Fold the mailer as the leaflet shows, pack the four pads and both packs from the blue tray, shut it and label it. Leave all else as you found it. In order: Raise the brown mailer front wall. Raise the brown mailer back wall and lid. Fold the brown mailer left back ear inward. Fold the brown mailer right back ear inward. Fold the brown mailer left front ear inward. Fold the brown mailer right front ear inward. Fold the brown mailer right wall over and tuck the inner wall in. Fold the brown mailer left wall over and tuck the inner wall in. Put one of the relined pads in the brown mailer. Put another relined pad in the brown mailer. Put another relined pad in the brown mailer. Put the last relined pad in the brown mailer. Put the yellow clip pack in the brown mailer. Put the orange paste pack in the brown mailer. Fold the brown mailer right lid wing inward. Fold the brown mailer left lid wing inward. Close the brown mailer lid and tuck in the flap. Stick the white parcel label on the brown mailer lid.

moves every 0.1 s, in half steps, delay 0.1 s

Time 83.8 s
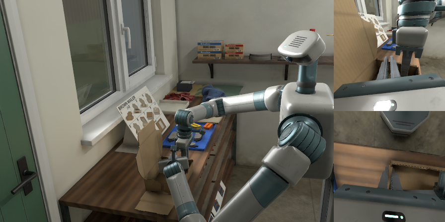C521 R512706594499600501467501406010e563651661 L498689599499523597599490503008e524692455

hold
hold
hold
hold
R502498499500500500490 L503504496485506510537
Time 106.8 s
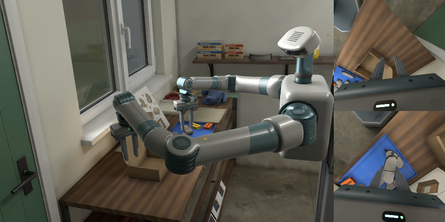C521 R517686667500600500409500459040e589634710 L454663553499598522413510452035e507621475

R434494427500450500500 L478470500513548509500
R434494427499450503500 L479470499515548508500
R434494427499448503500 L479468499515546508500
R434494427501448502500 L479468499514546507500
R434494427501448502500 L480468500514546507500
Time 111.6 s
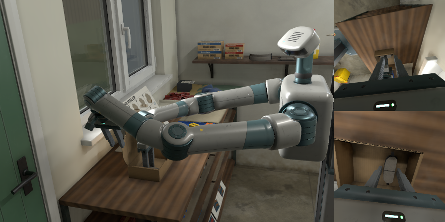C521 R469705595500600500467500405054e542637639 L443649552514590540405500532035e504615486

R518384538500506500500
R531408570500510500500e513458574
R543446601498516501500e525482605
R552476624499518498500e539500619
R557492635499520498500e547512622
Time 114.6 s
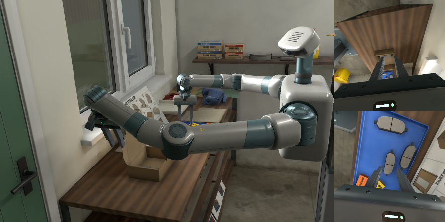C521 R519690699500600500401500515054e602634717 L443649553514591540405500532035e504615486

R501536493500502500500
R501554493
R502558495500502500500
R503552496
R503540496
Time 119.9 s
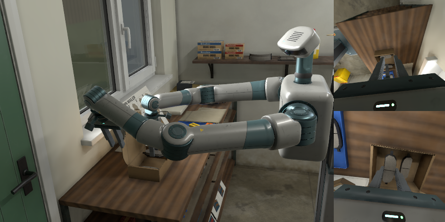C521 R475693612500600500467500406040e547632659 L443649552514590540405500532035e504615486

R503560501
R503550501
R504540500
hold
hold
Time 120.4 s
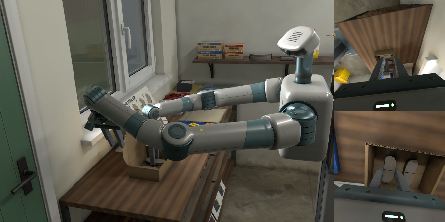C521 R475705613500600500467500406040e548639658 L443649552514590540405500532035e504615486

R503500501
R503498501
hold
hold
R503500501500500500514
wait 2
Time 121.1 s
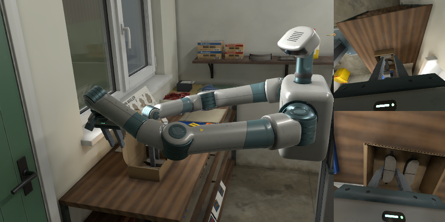C521 R475706613500600500467500406054e548640658 L443649552514590540405500532035e504615486

hold
R503472501
R503430501
R508394512e493440512
R517384532
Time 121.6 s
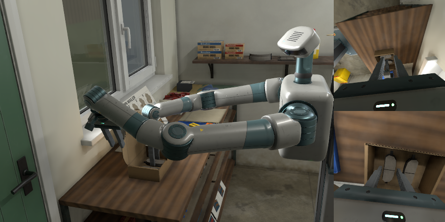C521 R475703613500600500467500406054e548638658 L443649552514590540405500533035e504615486

R532404562
R545442596500498500500
R559474616
R573496622
R587504614499496498500
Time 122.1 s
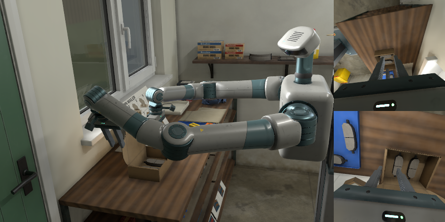C521 R481686625499600500468500405054e553630672 L443649552514590540405500533035e504615486

R599510601e579516606
R609512594499494498500e587514605
R615514589e594512601
R617514588501494497500
R616516587
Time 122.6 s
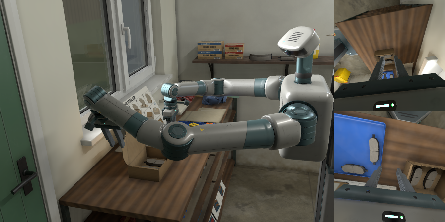C521 R500688646499600500470500404054e570633695 L443649552514590540405500532035e504615486

R596512572501496497500
R562508546
R529502519499498498500
hold
hold
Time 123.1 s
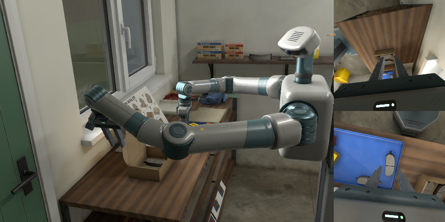C521 R517690659499600500473500404054e586635708 L443649553514591540405500532035e504615486

hold
R503518496500494500494
R503538496500488500500
R502556495500486500500
R501558497
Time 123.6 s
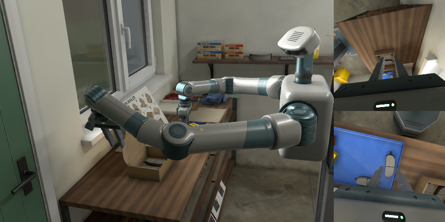C521 R517693659500600500475500403048e586636708 L443649553514591540405500533035e504615486

R501552497
R502540499501498502500
R504526498
R503512501
R503502507
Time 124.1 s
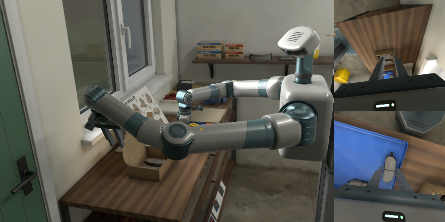C521 R517703659500600500480500402048e587641707 L443649553514591540405500533035e504615486

R506498517
R507498523
R508498525
R505498520
R504500509
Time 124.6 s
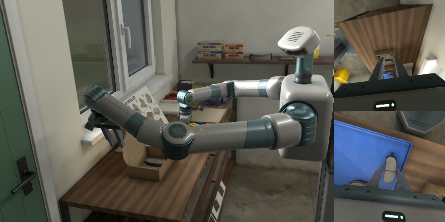C521 R518703662500600500480500402048e589641708 L443649553514591540405500532035e504615486

R502506499
R501514493
hold
R500508496
hold
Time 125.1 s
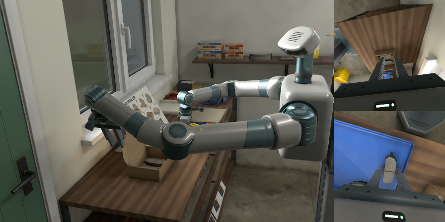C521 R518705662500600500480500402048e590642708 L443649553514591540405500532035e504615486

hold
hold
R503498501500500500460
R503498501500500500460
R503498501500500500460
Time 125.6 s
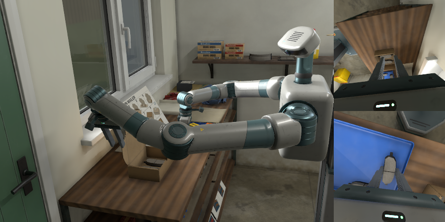C521 R518705662500600500480500402040e589642708 L443649553514591540405500533035e504615486

R502498499500500500490
R502498499500500500490
R502498499500500500490
R502492499
R497458495500502500500e485476496
R490418489
R471390472500506500500
R454392455500508500500
R432420435500510500500
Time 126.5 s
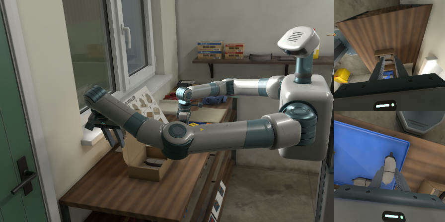C521 R516696661500600500479500402040e587637708 L443649553514591540405500533035e504615486

R417452422500510500500
R408476413500510500500
R404488410501510502500
R405492408501510502500
R409494406502510504500e415486396
